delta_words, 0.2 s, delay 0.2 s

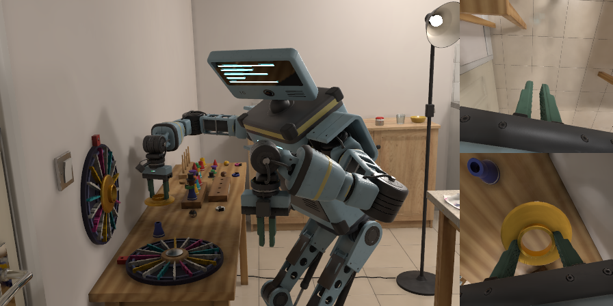R -307 571 1779, 1 100 0, -91 0 42, 56. L 68 464 1056, 0 100 0, 97 0 -24, 13. Base. Camera 678, -1 23 97, 100 5 0

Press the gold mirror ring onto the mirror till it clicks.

R right 7 up 16 near 28 close 10 B500500500
